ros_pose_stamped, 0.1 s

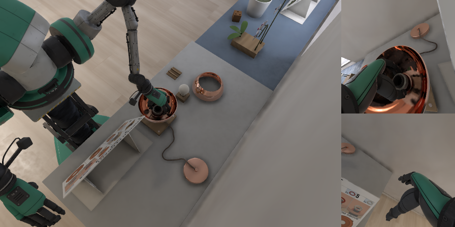R 500 -264 375, 1 1 -100, 100 0 1, 96, tips 15 -12 123, 21 106 124, 4 106 125, -13 107 122, -28 104 102. L 461 291 110, 0 0 -100, -93 -38 0, 53, tips 15 -12 124, 23 -81 126, 7 -80 126, -10 -40 66, -21 -39 59. Base. Camera 790 -114 1100, -24 39 -89, 78 63 6
right_pose: {position: {x: 0.4999, y: -0.2644, z: 0.3753}, orientation: {x: -0.707, y: -0.707, z: -0.004, w: 0.000}}
right_gripper: {position: 0.0960}
right_thumb: {thumb_x: 0.0150, thumb_y: -0.0120, thumb_z: 0.1231}
right_index: {index_x: 0.0211, index_y: 0.1056, index_z: 0.1242}
right_middle: {middle_x: 0.0040, middle_y: 0.1063, middle_z: 0.1253}
right_ring: {ring_x: -0.0125, ring_y: 0.1067, ring_z: 0.1216}
right_little: {little_x: -0.0281, little_y: 0.1044, little_z: 0.1022}
left_pose: {position: {x: 0.4611, y: 0.2908, z: 0.1103}, orientation: {x: 0.829, y: -0.559, z: 0.002, w: 0.001}}
left_gripper: {position: 0.0531}
left_thumb: {thumb_x: 0.0147, thumb_y: -0.0124, thumb_z: 0.1245}
left_index: {index_x: 0.0234, index_y: -0.0809, index_z: 0.1256}
left_middle: {middle_x: 0.0068, middle_y: -0.0801, middle_z: 0.1257}
left_ring: {ring_x: -0.0098, ring_y: -0.0402, ring_z: 0.0661}
left_little: {little_x: -0.0214, little_y: -0.0388, little_z: 0.0594}
base: {forward: 0.0000, left: 0.0000, turn_left: 0.000}

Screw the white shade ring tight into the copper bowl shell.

right_pose: {position: {x: 0.5002, y: -0.2636, z: 0.3753}, orientation: {x: -0.707, y: -0.707, z: -0.004, w: 0.000}}
right_thumb: {thumb_x: 0.0149, thumb_y: -0.0120, thumb_z: 0.1231}
left_pose: {position: {x: 0.4598, y: 0.2912, z: 0.1100}, orientation: {x: 0.901, y: -0.434, z: -0.002, w: -0.001}}
left_gripper: {position: 0.0314}
left_thumb: {thumb_x: 0.0147, thumb_y: -0.0154, thumb_z: 0.1245}
left_index: {index_x: 0.0234, index_y: -0.0799, index_z: 0.1256}
left_middle: {middle_x: 0.0068, middle_y: -0.0781, middle_z: 0.1248}
left_ring: {ring_x: -0.0098, ring_y: -0.0404, ring_z: 0.0653}
left_little: {little_x: -0.0213, little_y: -0.0388, little_z: 0.0595}
base: {forward: 0.0000, left: 0.0001, turn_left: 0.000}
